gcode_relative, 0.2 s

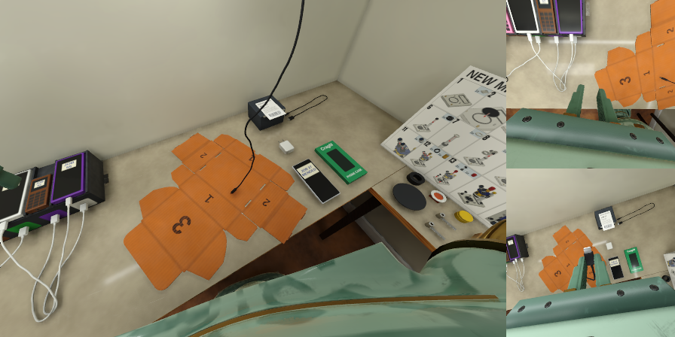R 495 -167 1252, 41 6 -91, 15 -99 1, 15. L 411 330 1035, 1 0 -100, 0 -100 0, 25. Base. Camera 176 -20 1264, 54 -16 -83, -28 -96 0

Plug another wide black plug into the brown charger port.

T1 G91 G1 X-23.0 Y-4.3 Z-45.4 A-0.9 B6.2 C-2.2 S7.7
